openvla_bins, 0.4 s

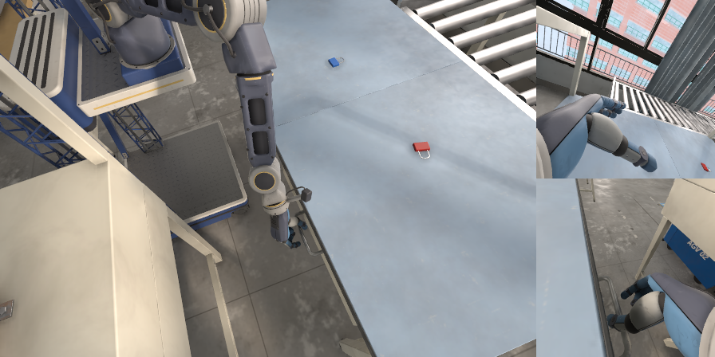R 86 152 705, 67 34 66, -38 92 -9, 20, tips 13 17 105, 13 62 105, 5 36 63, -8 34 56. L 20 -674 729, 60 78 -17, -79 55 -28, 81, tips 13 10 103, 18 -89 104, 3 -89 105, -11 -90 102. Camera 1395, -11 -49 -87

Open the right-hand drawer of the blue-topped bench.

130 129 130 128 128 128 29 128 134 128 128 123 128 128 128 128 128 128 128 128 128 128 128 128 128 255 128 128 128 128 128 128 128 128 128 128 128 128
